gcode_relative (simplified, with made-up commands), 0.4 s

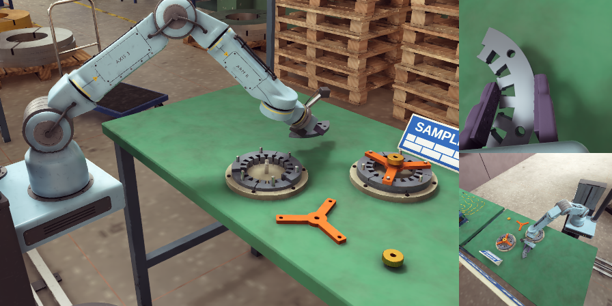R 668 -367 63, 77 -12 -63, -14 -99 1, 38. Base. Camera -343 -1116 636, 59 66 -46, 74 -68 -2

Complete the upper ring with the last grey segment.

G91 G1 X-81.1 Y-12.4 Z20.9 A0.2 B0.3 C-15.4 S26.4
